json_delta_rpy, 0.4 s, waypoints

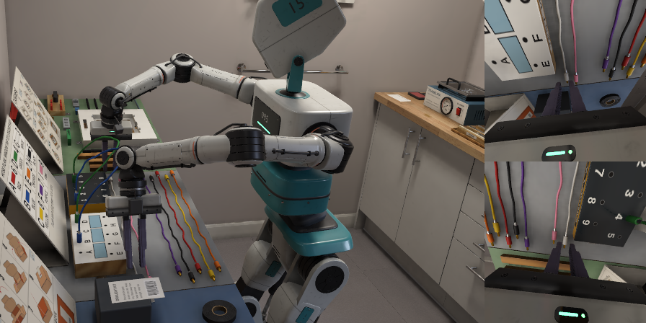R 553 -315 52, 0 -16 -99, 100 -2 0, 20. L 562 266 55, 0 41 -91, -100 0 0, 20. Base. Camera 768 1420 840, -34 -86 -39, -94 33 10

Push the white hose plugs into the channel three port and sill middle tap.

{"right": {"position": {"x": -0.1, "y": -0.2, "z": -2.4}, "rotation": {"roll": -0.8, "pitch": 0.2, "yaw": 0.3}}, "left": {"position": {"x": 0.4, "y": -0.5, "z": -2.2}, "rotation": {"roll": 1.0, "pitch": 0.1, "yaw": -0.6}}, "base": {"forward": -0.1, "left": 0.0, "turn_left": 0.0}}
